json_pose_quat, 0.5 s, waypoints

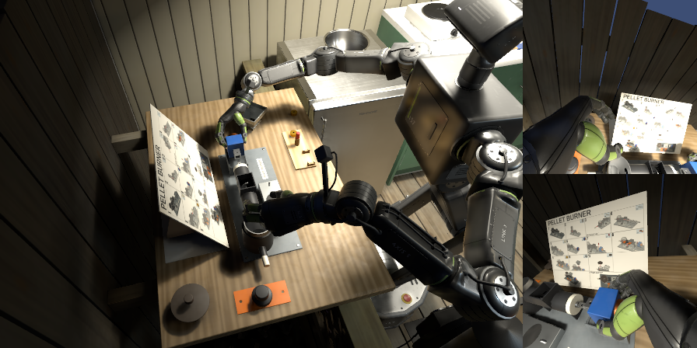R 630 -200 106, -10 76 -64, 99 11 -2, 51, tips 15 13 124, 20 79 125, 4 79 126, -13 79 122, -27 74 109. L 591 226 339, 28 -71 -64, -93 -37 0, 46, tips 15 -16 124, 23 -77 126, 6 -78 125, -10 -40 66, -22 -39 60. Base. Camera 651 668 970, -8 -63 -77, -99 14 0
{"right": {"position": [0.630, -0.200, 0.106], "rotation": [0.322, -0.606, -0.673, -0.274], "gripper": 0.051, "thumb": [0.015, 0.013, 0.124], "index": [0.020, 0.079, 0.125], "middle": [0.004, 0.079, 0.126], "ring": [-0.013, 0.079, 0.122], "little": [-0.027, 0.074, 0.109]}, "left": {"position": [0.591, 0.226, 0.339], "rotation": [0.238, 0.750, -0.509, 0.348], "gripper": 0.046, "thumb": [0.015, -0.016, 0.124], "index": [0.023, -0.077, 0.126], "middle": [0.006, -0.078, 0.125], "ring": [-0.010, -0.040, 0.066], "little": [-0.022, -0.039, 0.060]}, "base": [0.000, 0.000, 0.000]}

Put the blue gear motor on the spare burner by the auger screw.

{"right": {"position": [0.632, -0.199, 0.104], "rotation": [0.338, -0.610, -0.673, -0.246], "gripper": 0.036, "thumb": [0.018, 0.038, 0.119], "index": [0.021, 0.065, 0.123], "middle": [0.004, 0.070, 0.124], "ring": [-0.012, 0.076, 0.121]}, "left": {"ring": [-0.010, -0.040, 0.065], "little": [-0.022, -0.039, 0.059]}}
